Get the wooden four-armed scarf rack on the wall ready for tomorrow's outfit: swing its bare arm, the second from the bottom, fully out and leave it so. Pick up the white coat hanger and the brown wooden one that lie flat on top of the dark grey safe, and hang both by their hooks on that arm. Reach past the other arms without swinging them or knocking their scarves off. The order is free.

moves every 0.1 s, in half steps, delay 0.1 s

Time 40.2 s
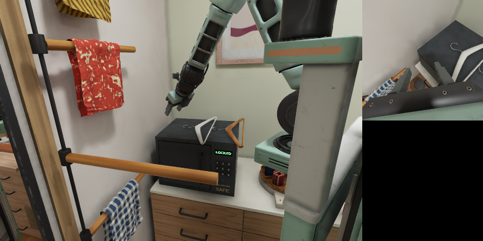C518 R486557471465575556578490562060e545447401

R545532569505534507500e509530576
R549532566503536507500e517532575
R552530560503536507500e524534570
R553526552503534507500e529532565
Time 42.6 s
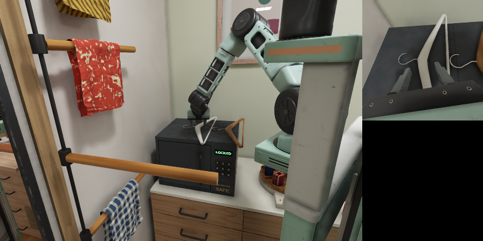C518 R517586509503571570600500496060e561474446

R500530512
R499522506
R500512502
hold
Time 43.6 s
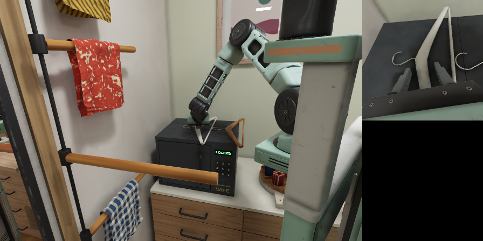C518 R518593512503571570600500496053e560481451

hold
R500498498500500500493
hold
R501498496500500500493
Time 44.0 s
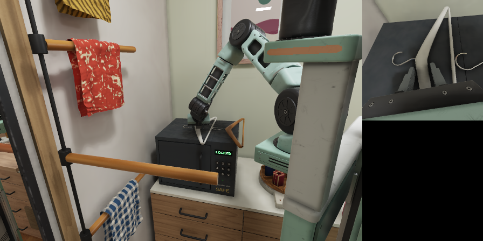C518 R518593512503571570600500496039e560481451

hold
R501496496502500500493
hold
R501494496
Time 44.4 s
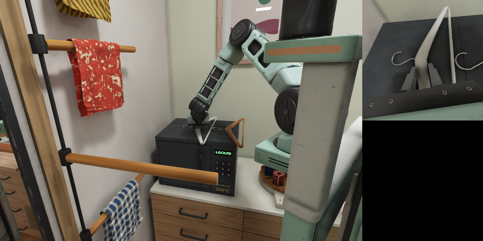C518 R518593512503571570600500496029e560481451

R499476494
R497456490500500500493
R496446487500500500504
R497452490
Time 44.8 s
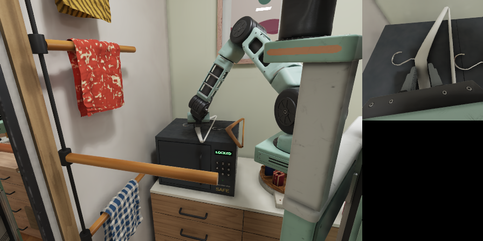C518 R517589511503571571600500496029e561478449

R499468492
hold
hold
hold
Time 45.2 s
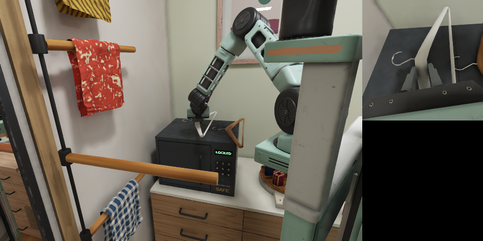C518 R517583510503571570600500496029e562473446

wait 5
R500494498
hold
hold
R501498496
R499496494500498498500
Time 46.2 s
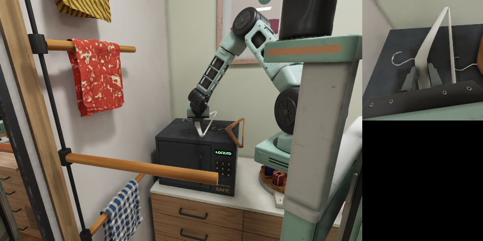C518 R517583510503571570600500496029e562473446

R494486485500492500500
R488472474497484504500
R482460459495476507500
R475454448491468509500
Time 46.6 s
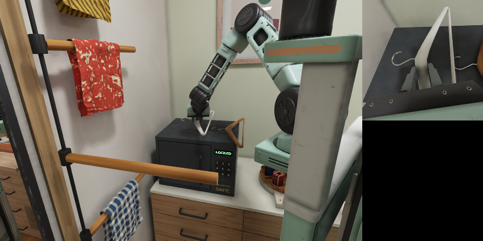C518 R515580507496572569600502503029e563471444

R470454441490464511500
R469454437488464510500
R469458433488464510500
R468458431488464510500
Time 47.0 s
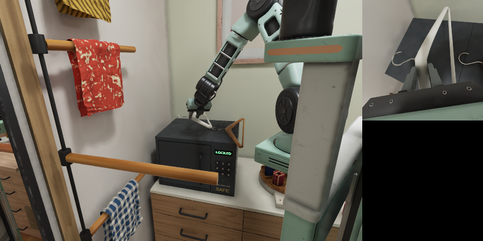C518 R510571495475576560596510527029e570461435

R468460429486462510500
R468460429486464510500
R468464425486464510500
R469466423484464510500
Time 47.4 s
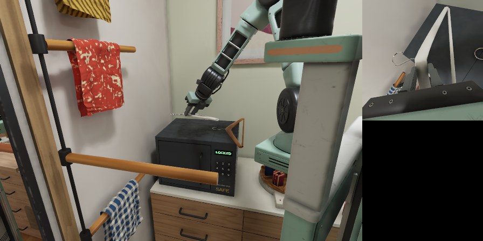C518 R503564481456579543585521549029e576454427

R471468423482464510500
R471468423482466510500
R475474424482466510500
R477476422482466510500
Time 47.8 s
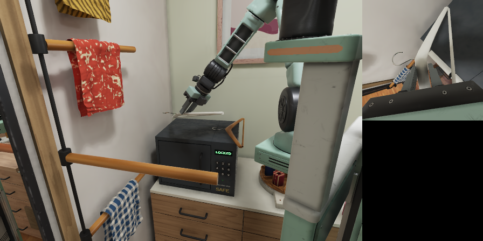C518 R498558465443579521569533565029e580450420

R479480420480466509500
R481484420480466509500
R483488421479466507500
R487492421479468507500
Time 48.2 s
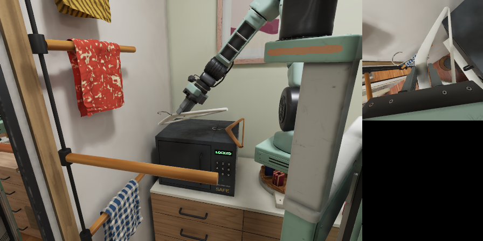C518 R494554450436576495549546574029e582449419

R489496422477468505500
R493500424477468505500e507524533
R497504425475468504500e506528541
R500506427475470504500e500530544
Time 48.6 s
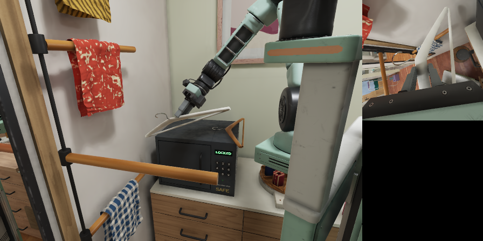C518 R492554434438571468530560574029e582452423

R501508425475470504500e491532545
R502512428475470504500
R506514430475470503500
R508516430475470503500
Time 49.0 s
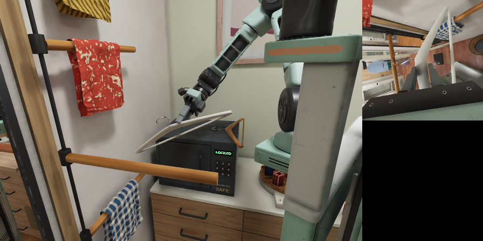C518 R493557420445561443513573567029e582459433

R508516428473470502500
R510516431473470502500
R511516435474470500500
R511516435474470500500
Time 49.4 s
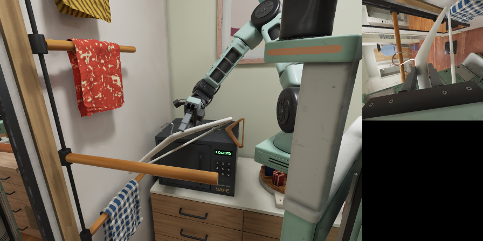C518 R495560406460548422499585553029e577468443

R513516435474470500500e465566547
R513516435474472500500
R513516435474472500500
R513514435474470500500
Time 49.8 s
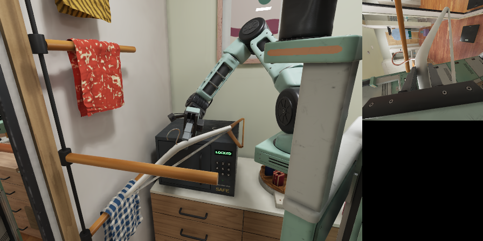C518 R497564393478532408490593534029e569481452

R513512437474470500500
R513512439474472500500
R513512439472472500500
R513510441472470500500
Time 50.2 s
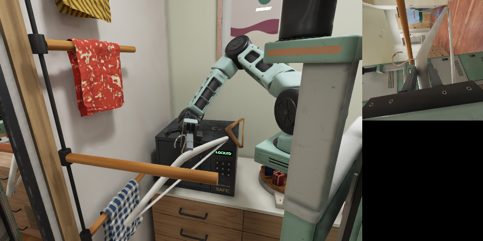C518 R500567381498513401485598513029e558495458

R511508441474470500500e436582509
R510506443474472500500
R508504447474472500500
R505504452476474501500
